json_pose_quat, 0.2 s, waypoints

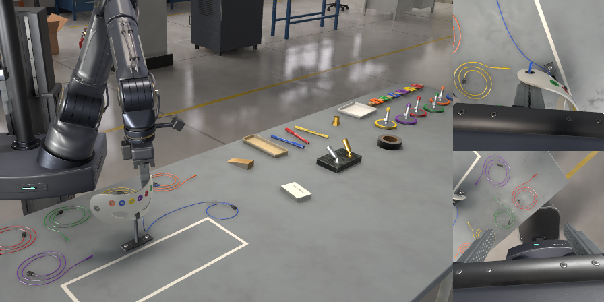R 438 79 326, 0 0 -100, 0 -100 0, 110. L 394 407 116, -1 4 -100, 99 14 0, 1. Camera 1407 506 687, -90 8 -43, 8 100 3
{"right": {"position": [0.438, 0.079, 0.326], "rotation": [0.001, 1.000, 0.000, -0.001], "gripper": 0.110}, "left": {"position": [0.394, 0.407, 0.116], "rotation": [0.017, -0.656, -0.754, -0.013], "gripper": 0.001}}

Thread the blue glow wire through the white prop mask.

{"right": {"rotation": [0.000, 1.000, 0.000, -0.001]}, "left": {"rotation": [0.016, -0.656, -0.754, -0.015], "gripper": 0.000}}
